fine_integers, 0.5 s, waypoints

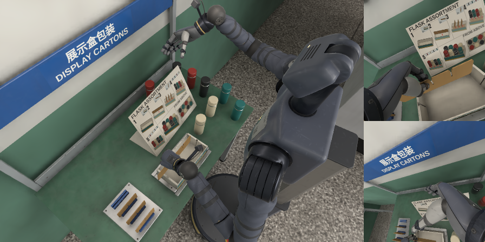R 556 -126 1348, 4 86 -51, 89 -26 -37, 96, tips 15 -12 123, 21 106 124, 4 106 125, -13 107 122, -28 104 102. L 396 141 979, 7 -27 -96, -99 9 -9, 0, tips 16 -42 123, 24 -53 125, 7 -53 125, -11 -43 56, -22 -41 51. Base. Camera 178 531 2024, 23 -48 -85, -87 -49 4
55550,-12644,134806,-18733,-11275,-6855,9600,1494,-1205,12306,2111,10564,12424,395,10632,12533,-1254,10667,12163,-2815,10435,10223,39606,14075,97917,19972,-22193,3737,0,1594,-4209,12339,2422,-5331,12514,693,-5347,12466,-1053,-4341,5564,-2208,-4136,5080,0,0,0

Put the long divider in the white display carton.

55563,-12659,134815,-18733,-11272,-6860,9600,1492,-1200,12307,2112,10562,12425,393,10631,12533,-1256,10666,12164,-2816,10434,10224,37170,9897,97546,19923,-22201,3714,0,2178,-8008,9987,1861,-3340,11464,397,-3368,11225,-1074,-4374,5535,-2169,-4132,5084,-25,0,-9
